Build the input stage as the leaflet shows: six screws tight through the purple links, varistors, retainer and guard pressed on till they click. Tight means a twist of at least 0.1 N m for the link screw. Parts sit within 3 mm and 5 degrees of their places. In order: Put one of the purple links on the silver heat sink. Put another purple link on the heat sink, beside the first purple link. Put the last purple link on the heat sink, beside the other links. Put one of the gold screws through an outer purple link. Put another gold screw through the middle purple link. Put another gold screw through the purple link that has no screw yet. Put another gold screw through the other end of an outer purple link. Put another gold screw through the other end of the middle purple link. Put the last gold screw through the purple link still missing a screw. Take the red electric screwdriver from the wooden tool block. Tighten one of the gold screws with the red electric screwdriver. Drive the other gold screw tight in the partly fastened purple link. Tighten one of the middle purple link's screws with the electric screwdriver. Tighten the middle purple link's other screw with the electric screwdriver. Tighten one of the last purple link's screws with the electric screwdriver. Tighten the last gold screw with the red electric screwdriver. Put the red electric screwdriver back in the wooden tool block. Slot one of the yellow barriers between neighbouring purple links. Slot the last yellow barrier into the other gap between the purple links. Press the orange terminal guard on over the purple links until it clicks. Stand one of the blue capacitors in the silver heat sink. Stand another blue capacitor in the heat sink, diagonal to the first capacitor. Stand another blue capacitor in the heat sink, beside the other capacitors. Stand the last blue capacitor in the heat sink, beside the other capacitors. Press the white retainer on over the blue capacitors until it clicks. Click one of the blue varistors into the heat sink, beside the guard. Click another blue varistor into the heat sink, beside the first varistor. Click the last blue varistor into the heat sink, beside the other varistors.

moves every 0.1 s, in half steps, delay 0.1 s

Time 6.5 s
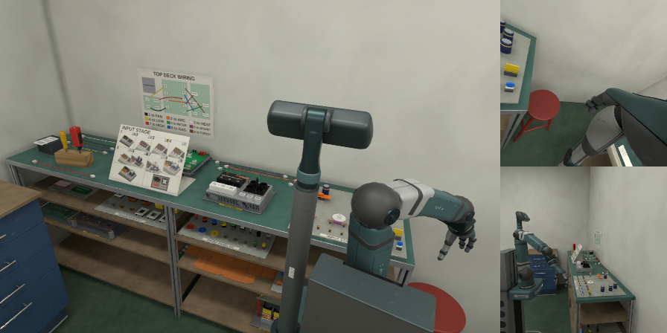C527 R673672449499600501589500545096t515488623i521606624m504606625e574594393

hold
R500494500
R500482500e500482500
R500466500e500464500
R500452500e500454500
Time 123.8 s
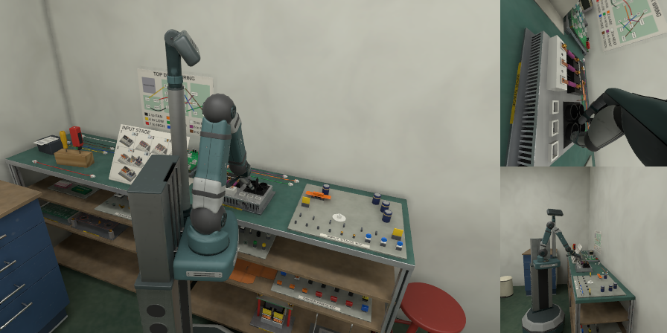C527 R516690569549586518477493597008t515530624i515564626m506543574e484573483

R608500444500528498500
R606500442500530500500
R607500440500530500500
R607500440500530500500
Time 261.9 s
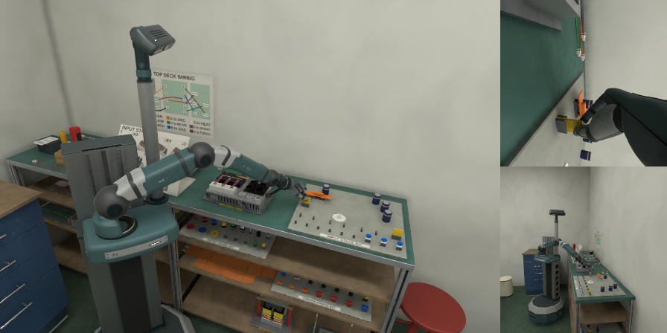C527 R576703570572567482533491594000t515541625i516555626m506544568e463626514

R500458500
R498454500m500501498
R498466500
R500482500
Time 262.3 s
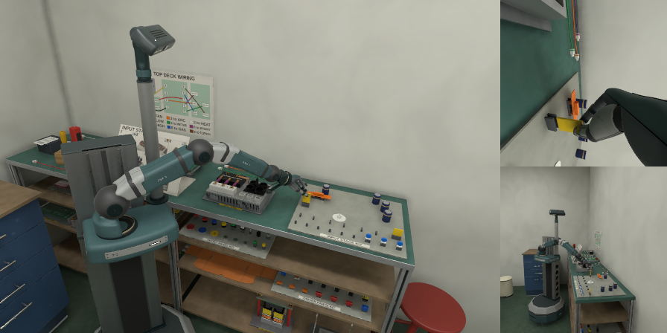C527 R576695571572567482533491594000t515541625i516555626m506545565e461621513

hold
hold
hold
R476464501500498500500
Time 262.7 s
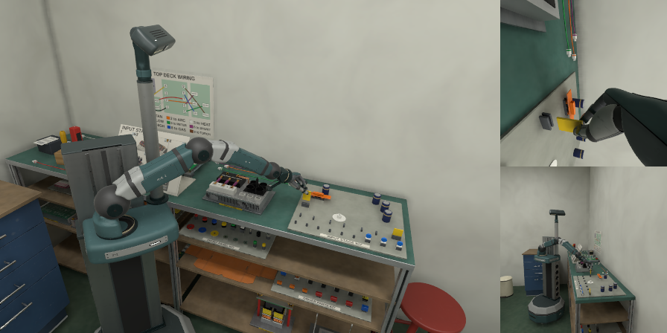C527 R576694571572567482533491594000t515541625i516555626m506545565e461621513

R454432505500496500500
R442412507
R448426505500496500500
R470456502
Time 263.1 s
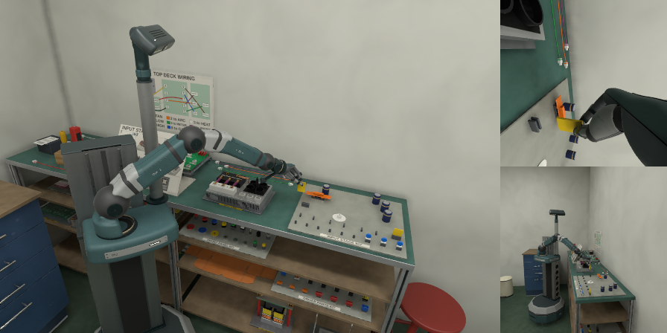C527 R566680572572567484530490595000t515541625i516555626m506545565e453607511

R488482501
hold
hold
hold
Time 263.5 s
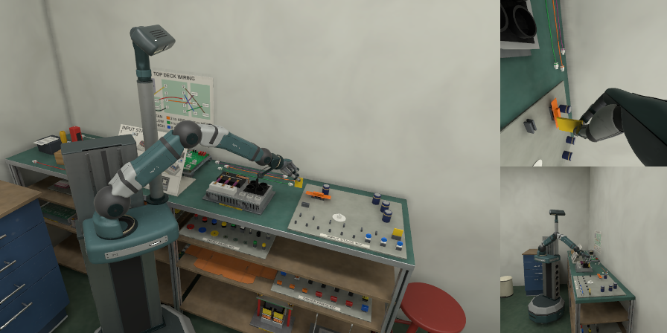C527 R564678572572567484530490595000t515541625i516555626m506545565e452605511

B503500503
B508500510
R500500500 B515500518
B522500526
R498500502 B528501534
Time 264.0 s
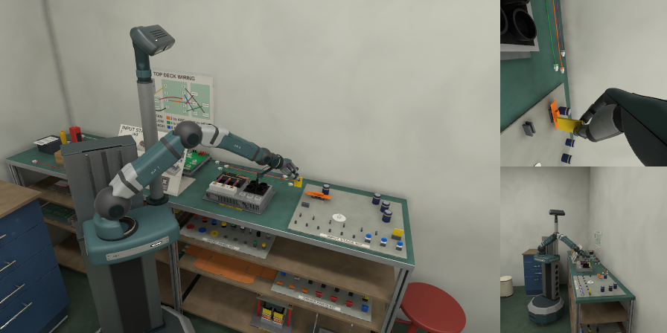C527 R564678574573567487526490596000t515541625i516555626m506545565e453605509

B533501542
R498500502500500500500 B539502548
B545502554
R500498500 B550503561
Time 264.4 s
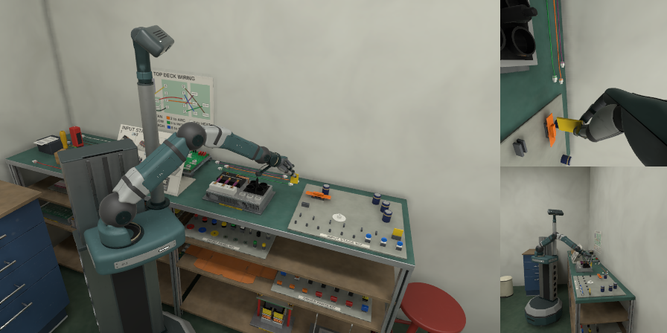C527 R559678584574567496514490599000t515541625i516555626m506545565e458605505

B554503566
B558504571
R500500500 B562504575
B566505579
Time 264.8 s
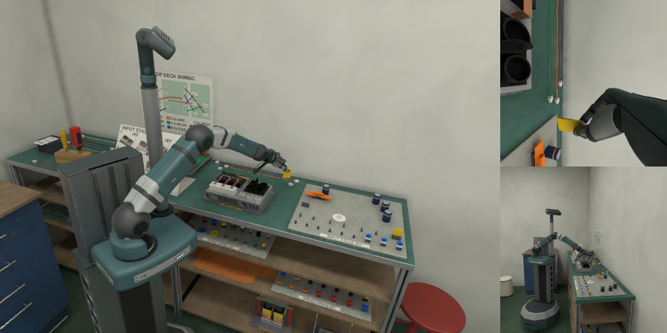C527 R550677597573567510495490599000t515541625i516555626m506545565e467605500

B568505582
B570506585
R497500501500500500500 B572506587
B573506588
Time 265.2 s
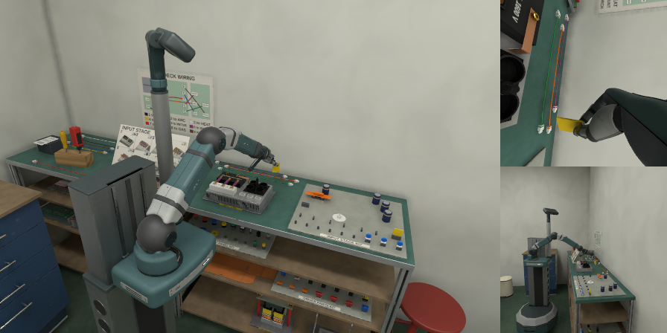C527 R536677611569567527472490595000t515541625i516555626m506545565e478605497

B574506588
B573506589
B573506588
B571506586
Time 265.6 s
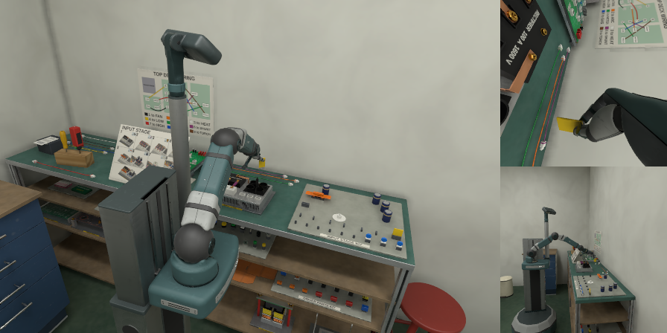C527 R519677621559568544448490585000t515541625i516555626m506545565e491605496

B570506584
R500500500 B567506581
B565505577
R500500500 B561505573
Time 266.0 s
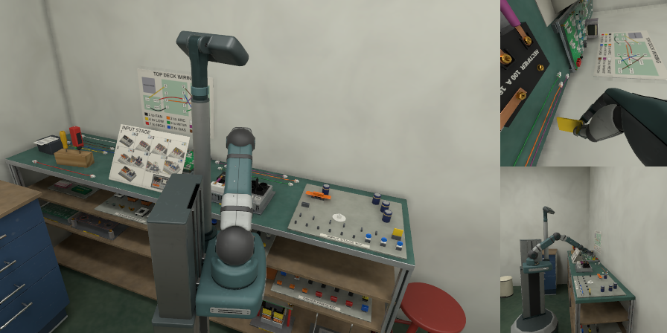C527 R500677626547568557430490570000t515541625i516555626m506545565e503605498

B557505568
B553504563
R500500500 B548503556
B543503550
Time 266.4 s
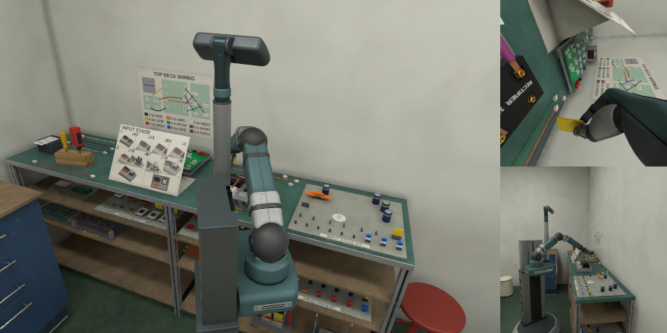C527 R484678627535567565417490555000t515541625i516555626m506545565e512605502

B538503545
B532502537
R502500499 B526502528
B519501520
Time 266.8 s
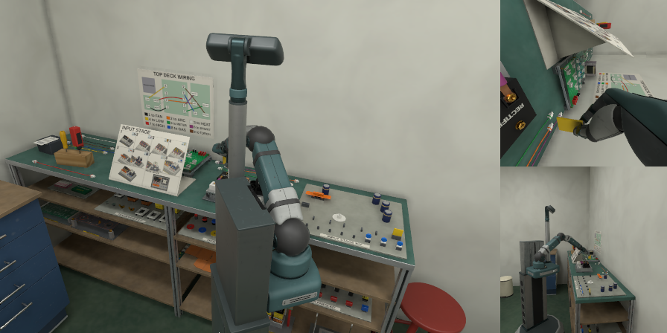C527 R474678626527568569411490544000t515541625i516555626m506545565e517605505

B513501513
R502498500 B507501506
hold
hold
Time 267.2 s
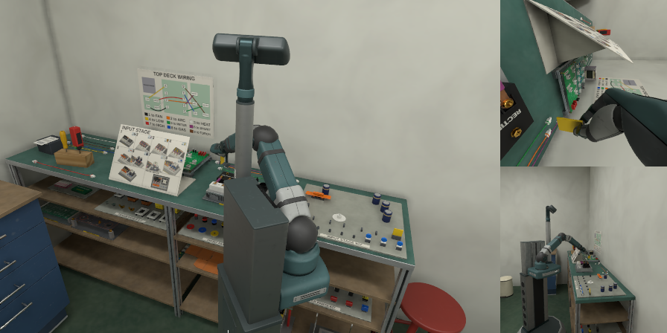C527 R473677626525567570410490542000t515541625i516555626m506545565e519605506

hold
hold
R500500500
hold
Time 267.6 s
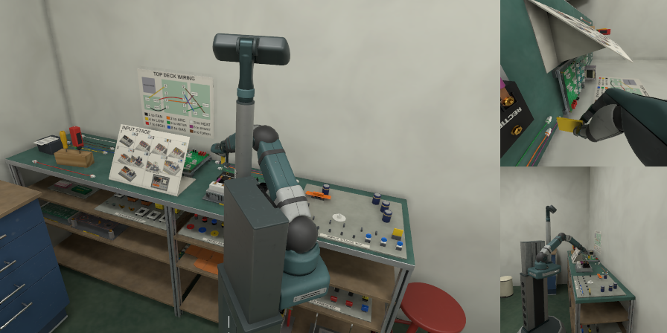C527 R473677626525567570410490542000t515541625i516555626m506545565e519605506

hold
hold
hold
hold
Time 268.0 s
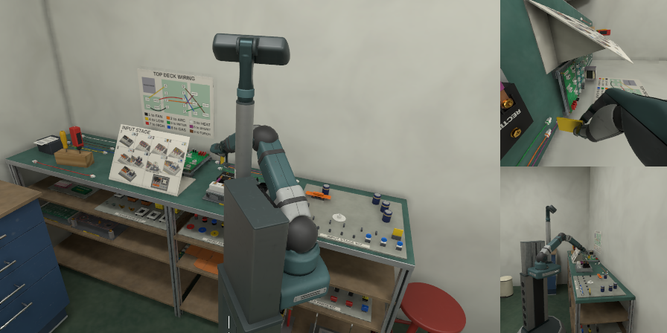C527 R472678626525567570409490541000t515541625i516555626m506545565e519605506

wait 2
R504502467
R506504434500498500500
R509502409500496502500
R510504400500496502500
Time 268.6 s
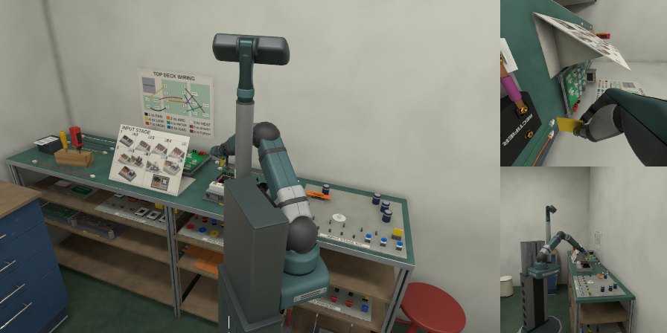C527 R473678615523567570409490540000t515541625i516555626m506545565e520597500

R512508398500494500500
R510510402500494500500
R508516423
R507524448498498500500
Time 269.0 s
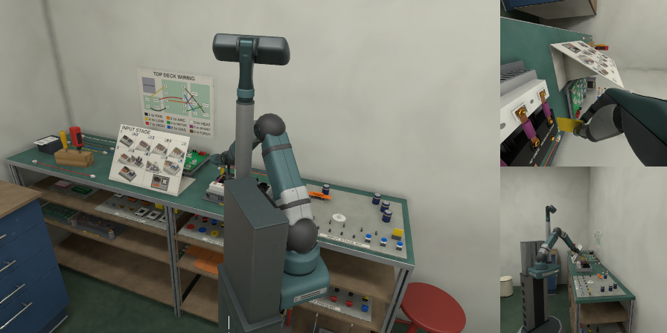C527 R475680596520567572408489536000t515541625i516555626m506545565e522588490

R503528475
R502528489
R500518498
hold
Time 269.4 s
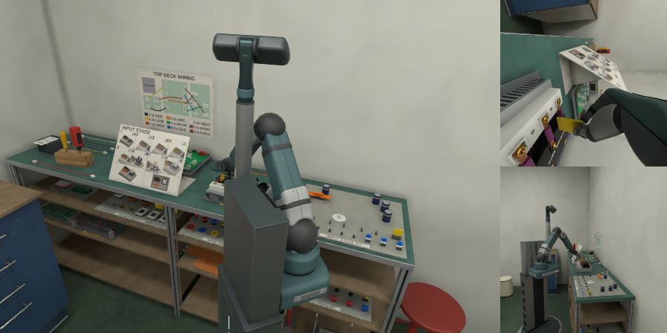C527 R475686593520568571407489536000t515541625i516555626m506545565e522589491

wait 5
R500500500
R500502500
R500504500
R500508500
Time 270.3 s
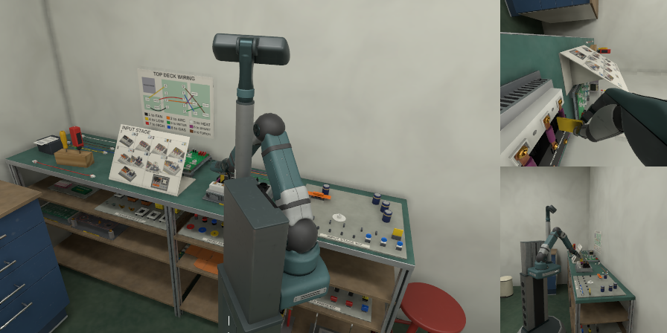C527 R475686593520568571407489536000t515541625i516555626m506545565e521589491

R500512500
R500514500
hold
R500502500
